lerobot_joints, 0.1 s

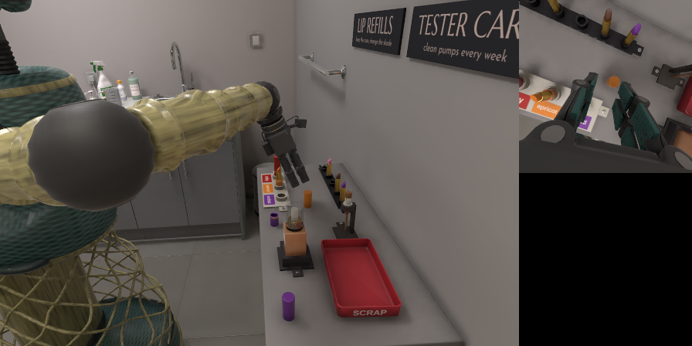R joints 106 28 80 108 -98 -75 -111, 746 44 97, 36 8 -93, 23 -97 1, 36. Torso joints 549. Camera 734 -711 473, -11 89 -44, 99 9 -5
{"j1.pos": 105.9, "j2.pos": 28.0, "j3.pos": 79.8, "j4.pos": 108.1, "j5.pos": -98.0, "j6.pos": -75.0, "j7.pos": -111.1, "grip.pos": 32, "t1.pos": 548.8}

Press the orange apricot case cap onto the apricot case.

{"j1.pos": 105.2, "j2.pos": 28.9, "j3.pos": 79.1, "j4.pos": 107.6, "j5.pos": -98.8, "j6.pos": -74.5, "j7.pos": -112.1, "grip.pos": 32, "t1.pos": 549.0}
